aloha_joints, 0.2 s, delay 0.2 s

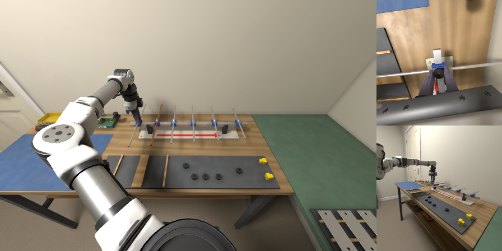R joints -58 102 95 65 76 91 -104, 817 268 911, 0 -1 -100, 99 12 0, 24. Torso joints 569. Base. Head 0 42. Camera 254 0 1367, 74 0 -67, 0 -100 0
[-1.013, 1.781, 1.652, 1.141, 1.332, 1.587, -1.808, 0.22, 0.569, 0.000, 0.000, 0.000, 0.002, 0.731]

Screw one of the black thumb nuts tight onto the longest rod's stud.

[-1.018, 1.753, 1.605, 1.145, 1.381, 1.608, -0.819, 0.15, 0.569, 0.000, 0.000, 0.000, 0.002, 0.731]
